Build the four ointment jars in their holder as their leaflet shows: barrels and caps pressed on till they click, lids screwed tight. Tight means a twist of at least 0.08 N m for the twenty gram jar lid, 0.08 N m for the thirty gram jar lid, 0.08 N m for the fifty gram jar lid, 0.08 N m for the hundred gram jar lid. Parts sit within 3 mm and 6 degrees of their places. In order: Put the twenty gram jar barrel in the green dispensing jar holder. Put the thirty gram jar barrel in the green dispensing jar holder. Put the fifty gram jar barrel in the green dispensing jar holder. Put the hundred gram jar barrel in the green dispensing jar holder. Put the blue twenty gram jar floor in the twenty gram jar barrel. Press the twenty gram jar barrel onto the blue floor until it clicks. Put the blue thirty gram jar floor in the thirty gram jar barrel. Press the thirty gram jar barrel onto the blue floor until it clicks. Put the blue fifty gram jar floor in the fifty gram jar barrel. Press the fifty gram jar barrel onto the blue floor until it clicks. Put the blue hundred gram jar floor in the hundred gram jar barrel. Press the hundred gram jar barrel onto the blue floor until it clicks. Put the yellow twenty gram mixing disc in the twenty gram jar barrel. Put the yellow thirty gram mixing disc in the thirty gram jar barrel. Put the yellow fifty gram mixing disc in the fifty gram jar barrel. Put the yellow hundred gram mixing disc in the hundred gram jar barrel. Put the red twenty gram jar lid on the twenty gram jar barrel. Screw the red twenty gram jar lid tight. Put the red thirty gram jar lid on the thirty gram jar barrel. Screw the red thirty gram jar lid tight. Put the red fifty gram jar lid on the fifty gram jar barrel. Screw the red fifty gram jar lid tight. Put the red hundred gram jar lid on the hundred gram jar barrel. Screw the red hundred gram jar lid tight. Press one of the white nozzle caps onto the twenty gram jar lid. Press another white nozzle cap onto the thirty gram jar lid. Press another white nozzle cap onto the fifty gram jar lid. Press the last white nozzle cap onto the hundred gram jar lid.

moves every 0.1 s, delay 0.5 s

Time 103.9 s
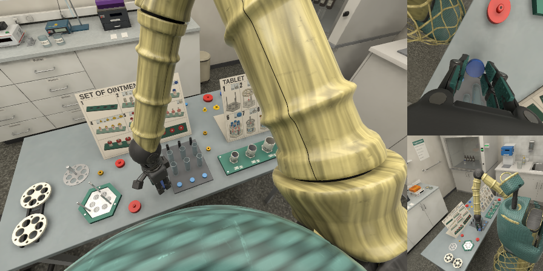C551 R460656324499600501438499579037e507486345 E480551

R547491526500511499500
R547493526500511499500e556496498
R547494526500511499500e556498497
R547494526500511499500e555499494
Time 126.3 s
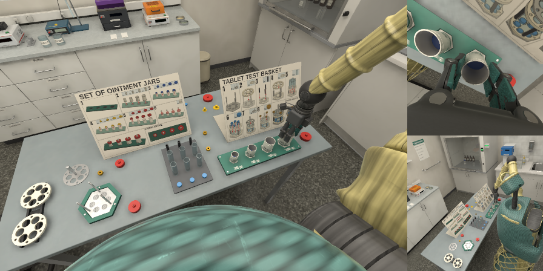C551 R595657382500600500581500558050e616491332 E480551

R499499500
R499498500
R499495500
R499491500
R499487499
R499484499
R499487499
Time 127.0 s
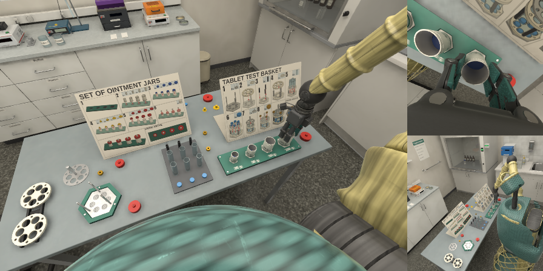C551 R595657381500600500581500558050e615491332 E480551

R500491500
R501495500
R500496500
hold
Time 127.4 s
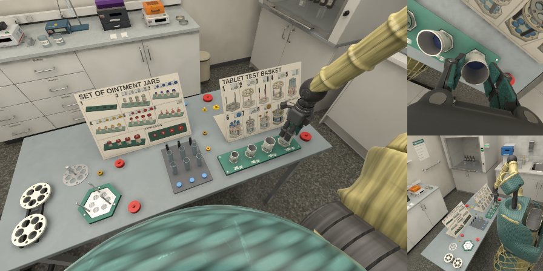C551 R595652382500600500581500558050e616489329 E480551

hold
hold
hold
R500497499
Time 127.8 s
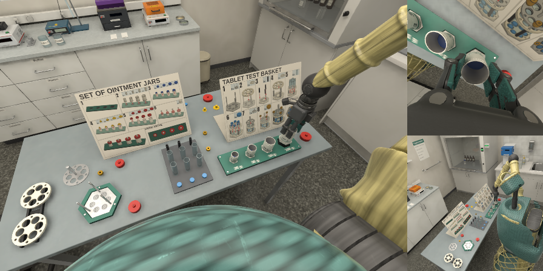C551 R595650381500600500581500558050e617487327 E480551

R499493499e503497494
R498488499e503495491
R498484499e502492489
R495481499e500490487
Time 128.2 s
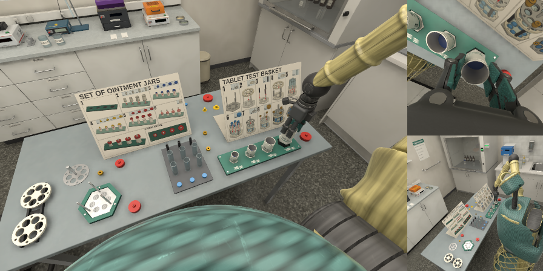C551 R595649382500600500581500558050e617487327 E480551

R491481497e498489488
R484481495e492487490
R476483494e487486494
R467485492e480485499
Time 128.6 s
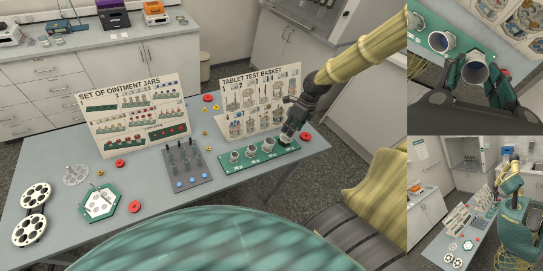C551 R595645381500600500581500558050e618485323 E480551

R460487490e475485502
R456490487e471485505
R453492486e468486507
R451494487e465488509
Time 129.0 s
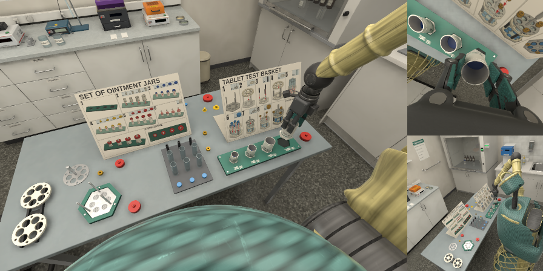C551 R588637380500600500581500558050e614479319 E480551

R450496487e463489509
R450498487e461491509
R450499487e461492509
R452501487e461495510
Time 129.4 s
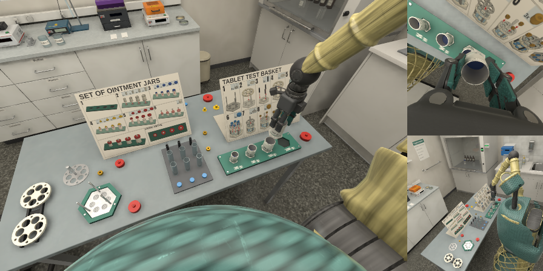C551 R572633375501600500581499558050e600471321 E480551

R456504488e461497511
R463508490e464501512
R471511492e469503512
R481512495e476505511
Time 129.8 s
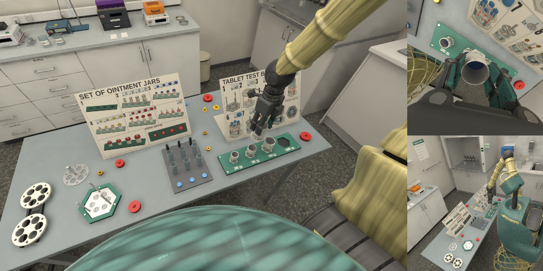C551 R547631369501600500581499558050e580467326 E480551

R489511497e483505510
R495507499e491504507
R498504500501501500500e496502504
R499502500e498502502
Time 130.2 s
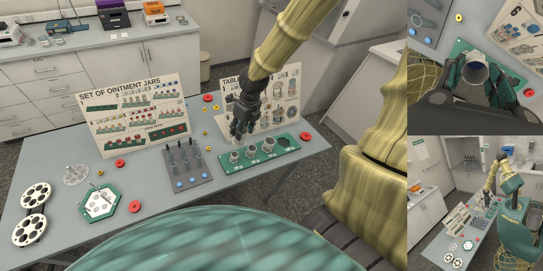C551 R532634365501600500581500558050e563466331 E480551

R500501499500500500500e498501501
R500501500e499501501
Re499501501
hold
